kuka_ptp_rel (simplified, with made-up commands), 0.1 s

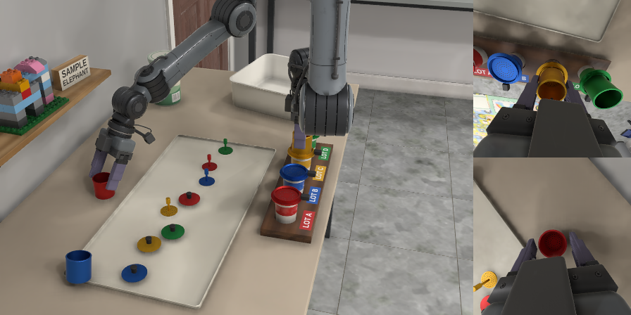R joints 16 -5 -29 53 -9 -39 0, 523 25 46, 40 30 -87, 61 -79 0, 68. L joints 5 25 -106 112 31 -87 51, 9 13 121, 0 0 -100, -39 -92 0, 53. Torso joints 556. Base. Camera 325 1236 830, -10 -85 -52, -99 12 -1

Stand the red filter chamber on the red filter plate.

R: PTP_REL {A1 0.32, A2 -0.23, A3 -0.03, A4 -0.91, A5 0.12, A6 0.51, A7 -0.07}
R: GRIP(44.6)
L: PTP_REL {A1 -0.38, A2 0.06, A3 0.52, A4 -0.27, A5 -0.14, A6 0.18, A7 -0.32}
L: GRIP(67.7)
